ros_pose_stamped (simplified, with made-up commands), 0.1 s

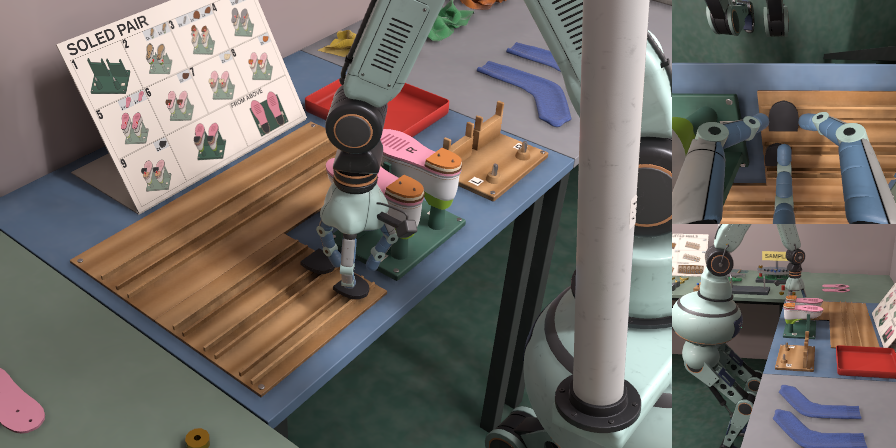R 297 132 52, 0 0 -100, 49 87 0, 40, tips 0 -28 146, 24 14 147, -24 14 147. Base. Camera -300 861 849, 52 -60 -61, -75 -66 1
pose: {position: {x: 0.2970, y: 0.1325, z: 0.0519}, orientation: {x: 0.251, y: 0.968, z: 0.000, w: 0.001}}
gripper: {position: 0.0400}
thumb: {thumb_x: 0.0000, thumb_y: -0.0283, thumb_z: 0.1465}
index: {index_x: 0.0238, index_y: 0.0143, index_z: 0.1468}
middle: {middle_x: -0.0239, middle_y: 0.0143, middle_z: 0.1468}
base: {forward: 0.0000, left: 0.0000, turn_left: 0.000}

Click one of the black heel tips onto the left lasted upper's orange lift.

pose: {position: {x: 0.2970, y: 0.1325, z: 0.0439}, orientation: {x: 0.251, y: 0.968, z: 0.000, w: 0.001}}
gripper: {position: 0.0399}
thumb: {thumb_x: 0.0000, thumb_y: -0.0289, thumb_z: 0.1465}
index: {index_x: 0.0240, index_y: 0.0145, index_z: 0.1468}
middle: {middle_x: -0.0241, middle_y: 0.0145, middle_z: 0.1469}
base: {forward: 0.0001, left: 0.0000, turn_left: 0.000}
